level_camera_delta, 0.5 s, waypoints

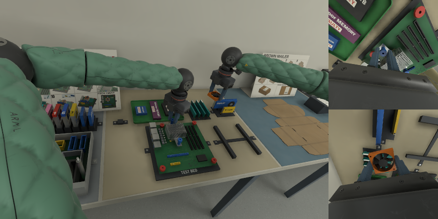R 341 447 705, 0 100 0, 56 0 -83, 59. L 110 501 539, 0 100 -1, 72 0 -69, 22. Base. Camera 1380, 9 64 77, 99 -14 0

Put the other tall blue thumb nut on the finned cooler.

R500500500500500500494 L500502501500374500504 B500500500
